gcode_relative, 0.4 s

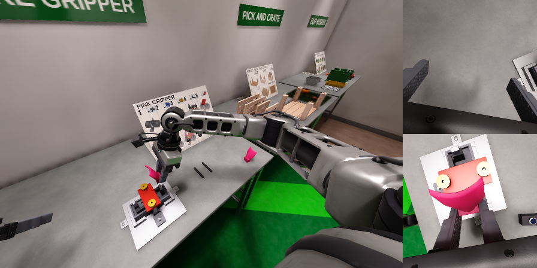R 424 -30 135, -7 36 -93, 99 16 -1, 25. L 410 296 176, 55 -20 -81, -34 -94 0, 110. Base. Camera 118 -37 525, 71 -34 -61, -43 -90 0

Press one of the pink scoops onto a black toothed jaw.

T1 G91 G1 X-1.0 Y2.0 Z-23.7 A0.6 B-0.3 C1.5 S0.2
